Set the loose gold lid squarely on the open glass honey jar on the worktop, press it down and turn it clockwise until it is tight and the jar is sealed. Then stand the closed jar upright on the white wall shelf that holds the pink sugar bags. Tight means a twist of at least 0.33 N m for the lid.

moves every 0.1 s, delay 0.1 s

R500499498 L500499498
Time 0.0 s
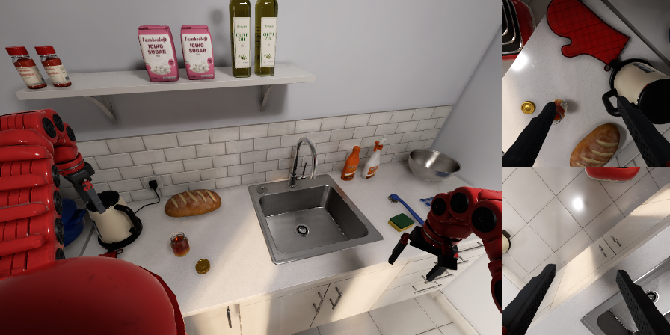C536 R613648327500600500415500553080e601581279 L377625366500600500415500552080e398563322

L499503509504500502500
L498509526510500506500
L498517547517499511500
L500523563523498514500
L504522561524498513500
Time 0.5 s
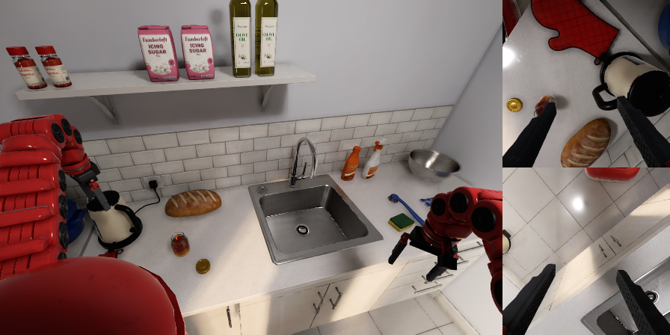C536 R612648327500600500415500553080e601581279 L376629374494599509415490552080e399566323

L508515546520498509500
L510509528515498504500
L510505516511497502500
L509504511509497501500
L509505509508497500500
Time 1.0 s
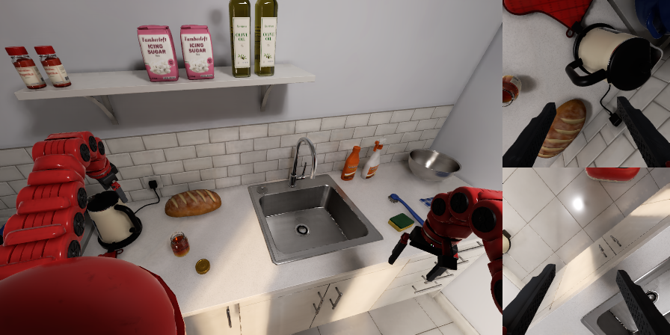C536 R612648327500600500415500553080e601581279 L378635389484594529415472545080e404577323

L510505509507497500500
L510505509507498500500
L510504510507498500500
Re499500501 L512501512508499500500e511519500
L513500513508499500500e519533507
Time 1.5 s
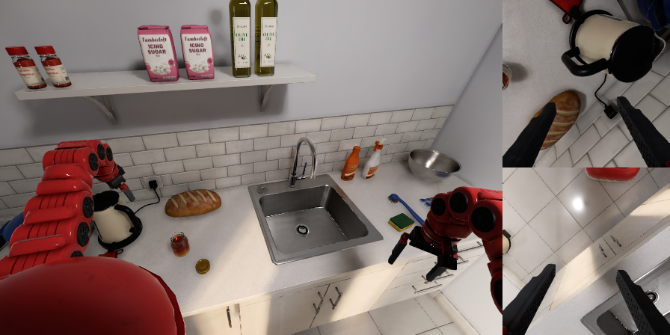C536 R612648327500600500415500553080e601581279 L382637394483591537414468539080e407581321

L512502510508497500500e529545512
L515507507508495498500e541553518
L517512504509494496500e549553516
L521515501509493495500e552546515
L522517500509493495500e551539513
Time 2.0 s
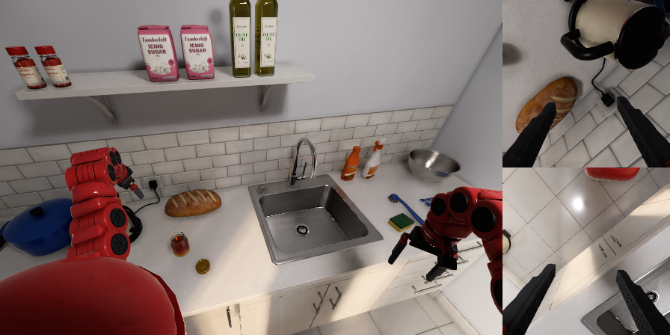C536 R612648327500600500415500553080e601581279 L387638398483587547412465532080e417596324

L524516501509493495500e549532511
L528518501509493494500e552531509
L537526498510491492500e561534507
L546535492511490489500e569543503
Re500501503 L549545482512486488500e574554494
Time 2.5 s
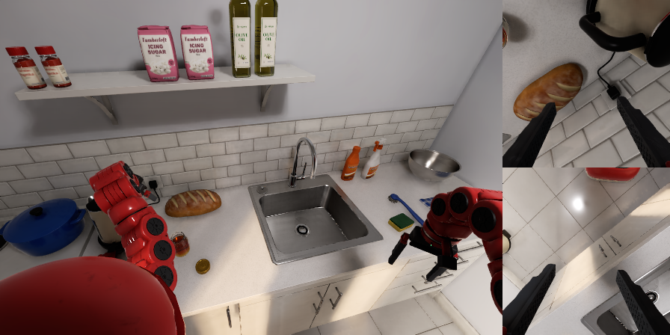C536 R612648327500600500415500553080e601581279 L398646399485581557406470519080e436610328

L547551471513483488500e572562483
L539552460513480489500e571561468
L531552450514478491500e568558455
L528550445514478492500e566554444
L529549442513479494500e563550437
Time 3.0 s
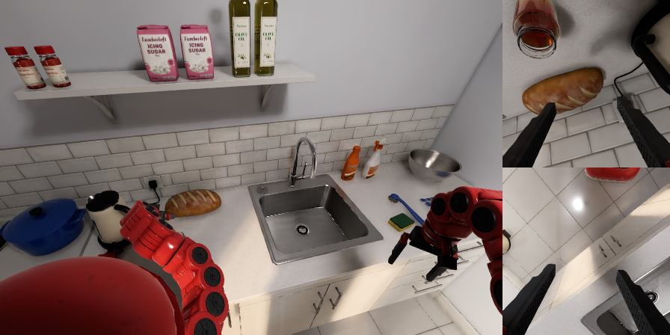C536 R612648327500600500415500553080e601581279 L413664387484572568401485492080e463630321

L533545445513482494500e559545431
L534540450513485495500e553539429
L531533459512488495500e543534432
L527526466511490496500
L518517478508494497500
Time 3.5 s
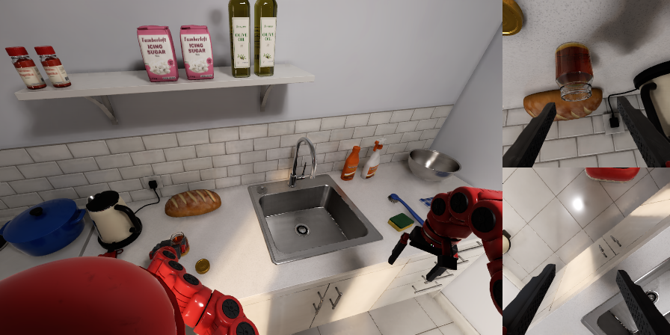C536 R612648327500600500415500553080e600581279 L425681369474561575405496470080e484647296

L510508487
L503503494503498500500
hold
hold
L499499499500500500500
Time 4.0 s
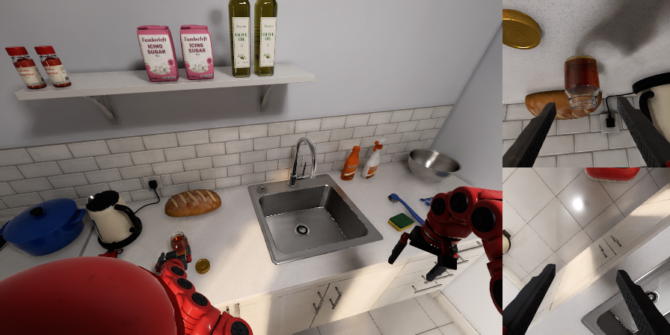C536 R612648327500600500415500553080e600581279 L429684365472557577406500466080e490651286

L499500500
L499507509
L498517520
L495526533
L491532541
L487533544
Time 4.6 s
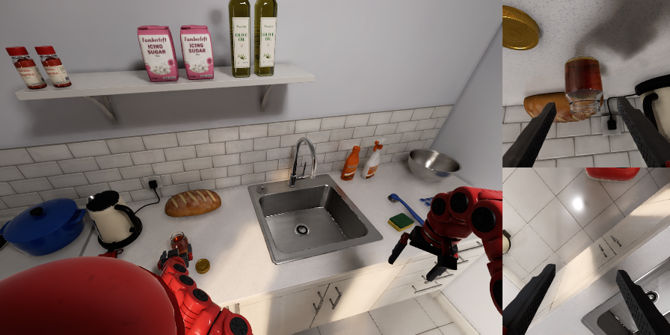C536 R612648327500600500415500553080e600581279 L429688370472557577406500466080e489653289

L484532542
L486528534
L488521526
L493514517
L496509510
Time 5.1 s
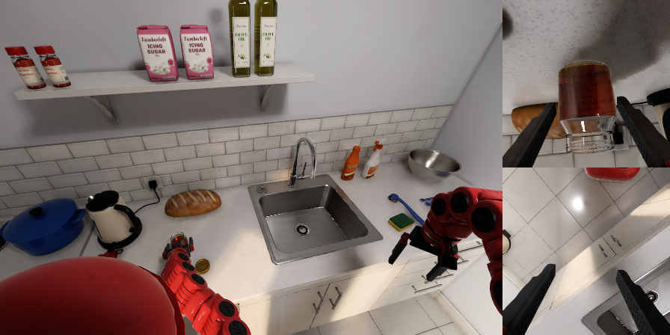C536 R612648327500600500415500553080e601581279 L424699385471557577406499465080e480658299

hold
hold
hold
L500500499500500499477
hold
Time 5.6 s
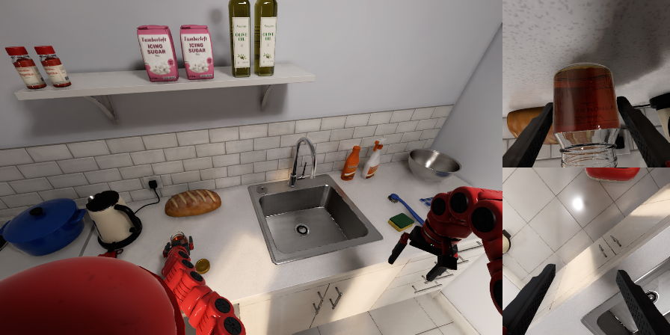C536 R612648327500600500415500553080e600581279 L423702388472557577406500466080e478660300

hold
L500499499500500500500
hold
hold
hold
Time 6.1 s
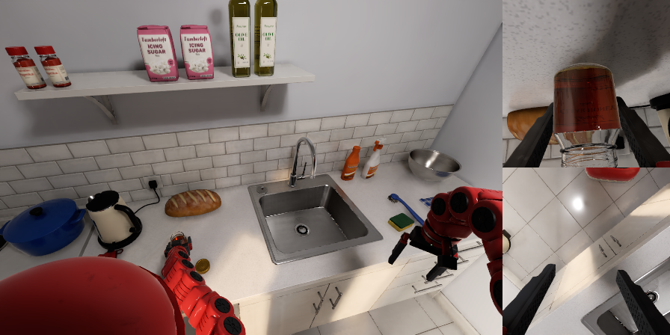C536 R612648327500600500415500553080e600581279 L423702388472558577406500466070e478660300

hold
hold
L500498499
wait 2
L506488500500501500500
L515480501499503500500
L532476503499506500500
L547480505499510500500e525482500
L560487506498512499500
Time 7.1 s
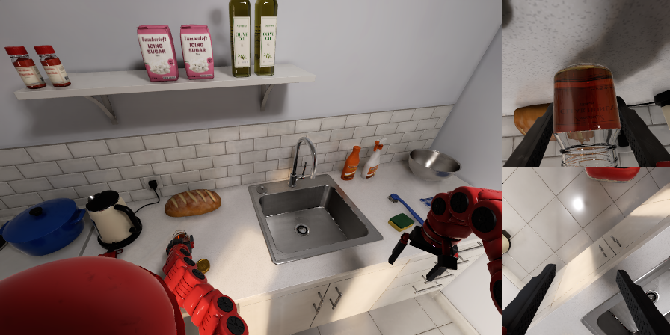C536 R612648327500600500415500553080e601581279 L427698388474558577405500468070e480657300

L568493508498514499500
L570496508498514499500e525495492
L570497508499515500500e521502489
L569498508500515500500e519503490
L569497508501515500500
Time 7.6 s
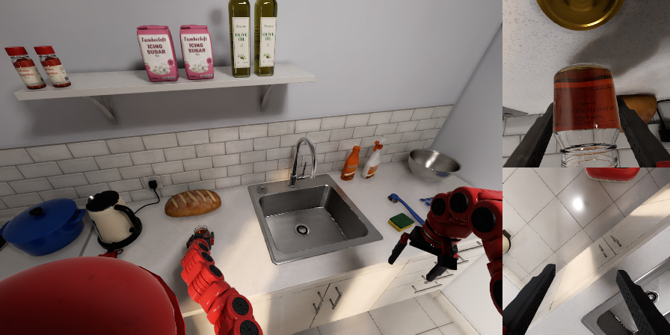C536 R612648327500600500415500553080e600581279 L451696391488561578401500485070e490653298

L569497508501515499500
L570497508501515499500
L570497507501515499500
L570498507502514500500
L569500507503514500500
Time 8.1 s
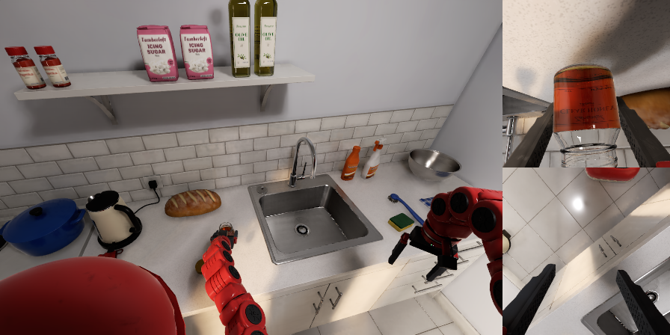C536 R612648327500600500415500553080e600581279 L477696395503560580400500504070e497653295

L565503507503514499500
L551509505503511499500
L535514503502508499500e502507502
L519514500e500507502
L507510499
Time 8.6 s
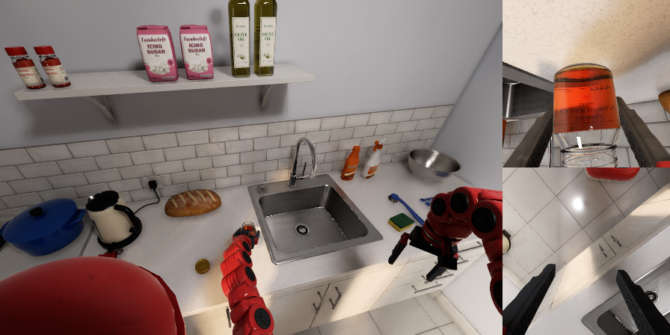C536 R612648327500600500415500553080e600582279 L500699398516558580402500520070e501655295

hold
hold
hold
L499498499
hold
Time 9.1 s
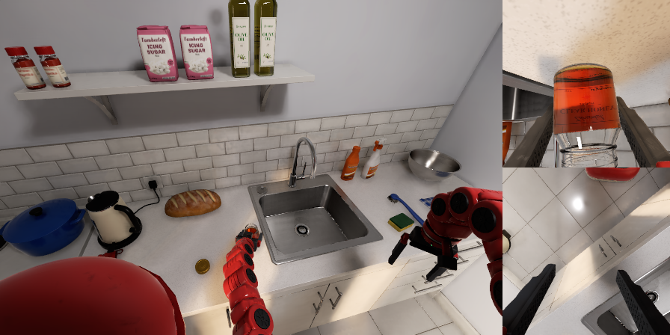C536 R612648327500600500415500553080e600582279 L502702398518557580402500522070e501656295

hold
R491505515506494502500 L499499499
R481512532512489504500 L499500499500500500510
R467521551519482506500
R457526560523479507500 L499498498
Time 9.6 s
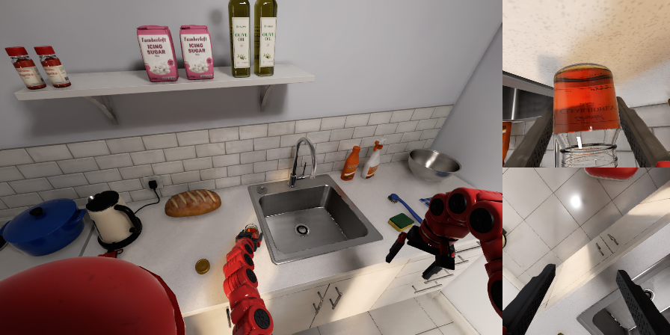C536 R610650330498600504413497549080e600583280 L502702398518557580402500521070e501656295

R454525556523480506500 L498493493
R456522548521484504500 L497486488
R460517540519487503500e484528501 L496481484
R462514535517489502500e477538503 L496479481499500499500e507491488
R467512528515491502500e469548505 L494481481497499499500e504493489
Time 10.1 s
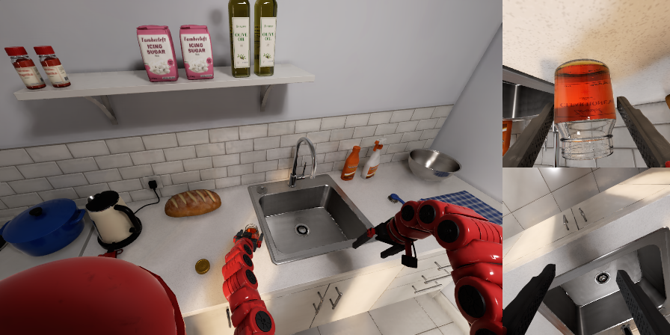C536 R595659350487596527405481524080e595593282 L501699396518557580402500521080e502654292

R471510523513493501500e464549505 L493485482496498498500e502495491
R475511518511494500500e464544505 L491487484495497498500e500496493
R477512515510495500500e466536504 L491489484495497497500e499497495
R477510515510495500500e469529504 L490487484495497497500e499496496
R475510515510495500500e471526504 L491488483494497497500
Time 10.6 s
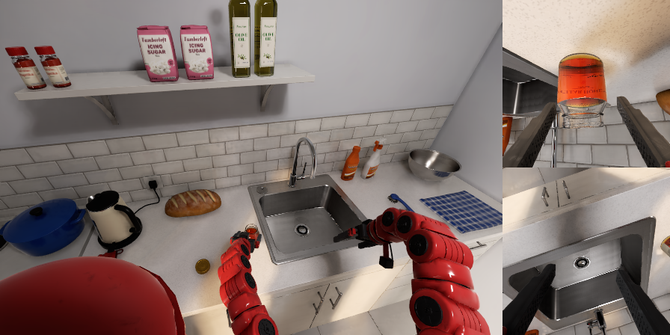C536 R584664360482590540403476510080e583609284 L499693389517560578402503519080e504652289

R465513519513494499500e458531503 L480491481491494496500
R452518524517492498500e441540503 L466496478486489494500
R438523526521490497500e424551501 L452503474481483492500e491487516
R427528524524489495500 L441508471476478491500
R420532519525489493500 L435512468472474490500
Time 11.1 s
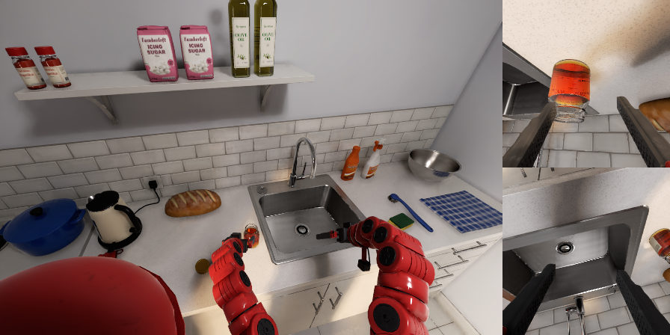C536 R569669368478581554403476497080e566622286 L490690383514569571401511508080e502648289

R415531513526489492500 L433515466470471490500
R413530507524489492500 L433516464469468490500
R412528501523489492500e432552468 L434515464469467492500e473483546
R413526498521490494500 L439512466471469494500e472483545
R417523497520490495500 L447510469473473496500e472485541
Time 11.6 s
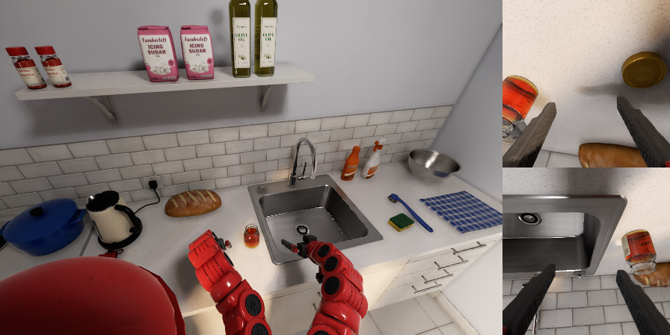C536 R539681374474563573404488476080e537638278 L466695371502589546408520467080e495644302

R427518499518491497500 L461506477479479497500e476487533
R439517499515493499500 L476503484486486499500
R456512500511495500500
R473507500
hold
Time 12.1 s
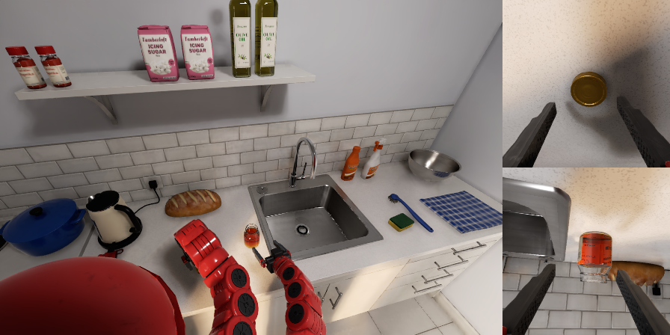C536 R513689374467548581407499463080e524651269 L452699363497598521421511440080e488639313

L499498499
R499498499501500500500
R500498499
hold
R498501505501500500500 L501502500498500500494
R492508518502499500500 L502509501494500499500
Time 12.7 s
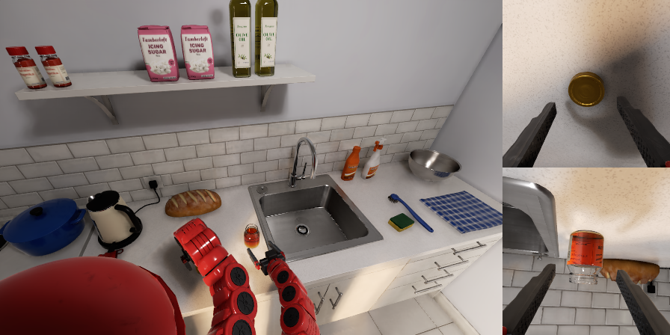C536 R509690374466546582407500462080e523653269 L451699363497598520422510439080e487639313

R487515530 L502516501491500498500
R483520535e537498542 L502520501489500498500
R484522535e535493547 L502521500489500498500
R489521530499500500500e524493545 L502518498490500498500
R494517525e512494539 L501514497493500498500
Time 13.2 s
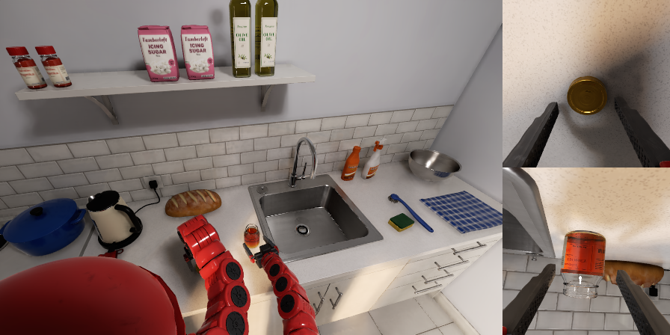C536 R503696384465544583408501461080e532653279 L452704363498600509422504438074e483641318

R497514521 L500510497495501498500
R497505518 L500507497496500499500
R496500515 L500505497497500499500
R497495511 Le497497503
hold
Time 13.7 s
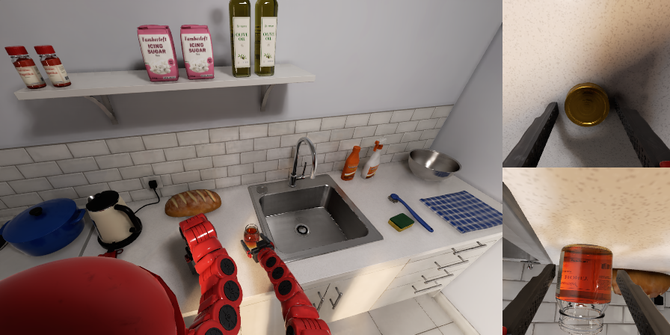C536 R501702392465545582408500461080e534652290 L452709363500600501422500438074e479642320

hold
hold
R500498498500500500477 L500498499500500500472
hold
hold
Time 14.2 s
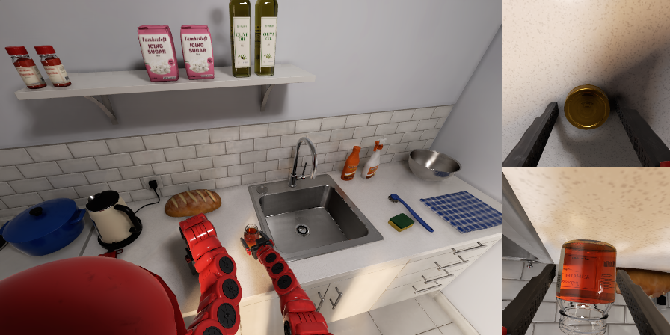C536 R501702394466545583408500462080e533651292 L452710363500600500422500438074e479641321

R500497498
hold
hold
L500498499
hold
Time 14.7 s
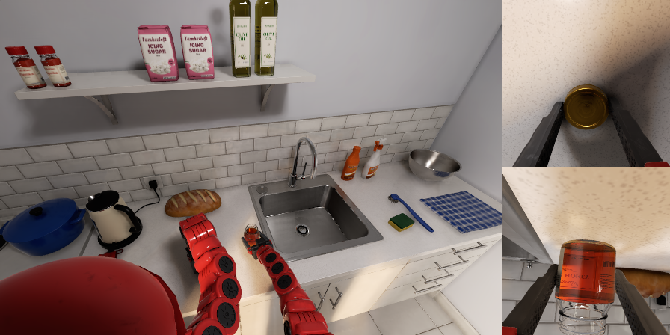C536 R501702394466545583408500462069e533651292 L452710363500600500422500438058e478641321

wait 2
L504484503501495501500
L509470508501489502500
L518457516504480503500
L528453523506473502500
L537455528508466500500
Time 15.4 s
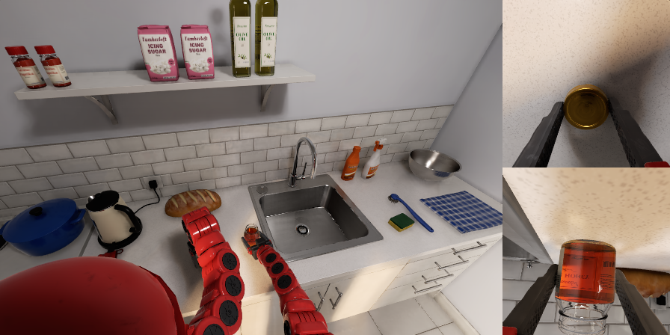C536 R501702394466545583408500462069e533651292 L455701366498600502430500429058e481637322

L544457532509461498500
L548460535510457495500
L550464535509455493500e518484509
L554468533508453490500e513485512
L556470531505452488500e509486513
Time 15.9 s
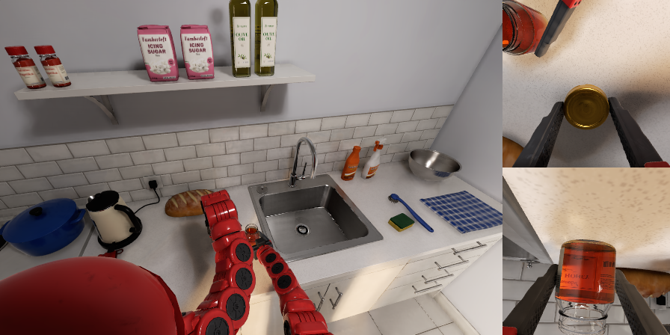C536 R501702394466545582408500461069e532651292 L471687379498599512475511404058e490628325

L557476525501453486500e502484516
L554481518497455486500e496484519
L545486511494462488500e490484520
L534491504492469491500
L521494500493480494500
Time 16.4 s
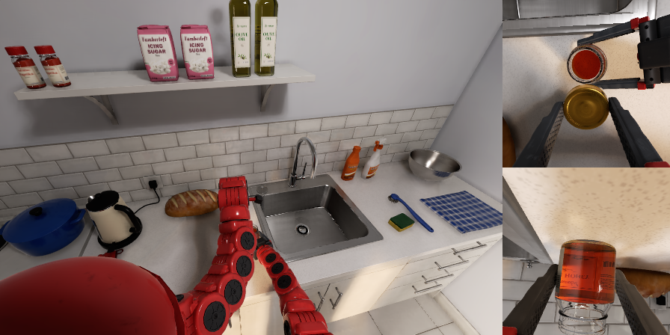C536 R501702394466545583408500461069e532651292 L491679388505599512534510406058e492622331

hold
L505498497
hold
L501498498
hold
